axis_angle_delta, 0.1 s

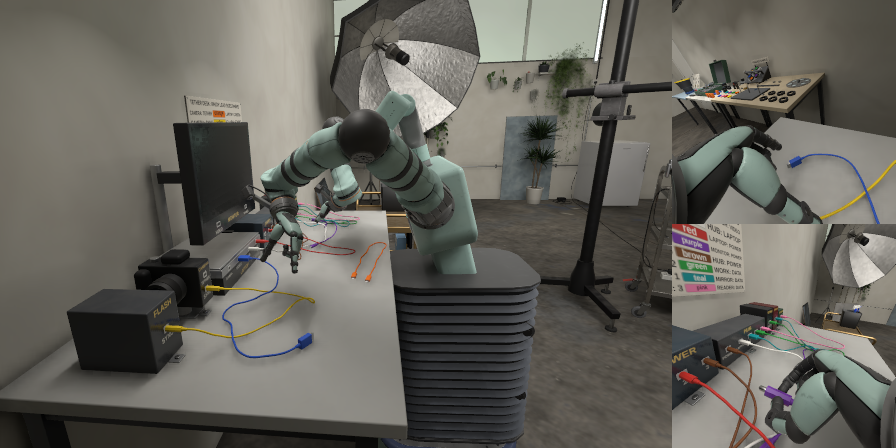R 442 -108 87, 63 -2 -77, -2 -100 1, 2, tips 16 26 91, 16 44 92, 6 38 52. L 443 412 139, 29 40 -87, 82 -58 1, 61, tips 13 11 103, 13 -89 104, 5 -37 62. Base. Camera 250 1106 423, 10 -96 -27, -100 -9 -2

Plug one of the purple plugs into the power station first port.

right position: -0.1 -0.2 0.0; rotation: 0.75 -0.66 -0.07 0.2; gripper: 0.0; thumb: 0.1 1.5 -0.7; index: 0.3 -1.2 -0.8; middle: 0.0 0.0 0.0
left position: -0.1 -0.2 0.1; rotation: 0.96 -0.27 0.00 0.2; gripper: 6.1; thumb: 0.0 0.0 0.0; index: 0.0 0.0 0.1; middle: 0.0 0.0 0.0
base: 1.3 3.1 0.0
